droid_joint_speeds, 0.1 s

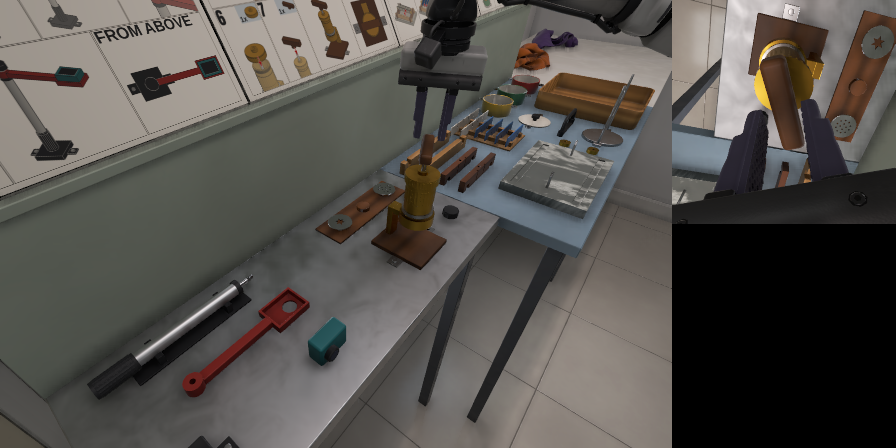R joints 66 112 -79 84 -69 102 -83, 746 -186 247, 2 1 -100, 96 27 2, 26. Torso joints 619. Camera 600 351 501, 40 -66 -63, -86 -50 -2

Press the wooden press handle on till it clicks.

[0.02, -0.02, -0.01, 0.04, -0.02, -0.03, 0.01, 1.00, 0.000]
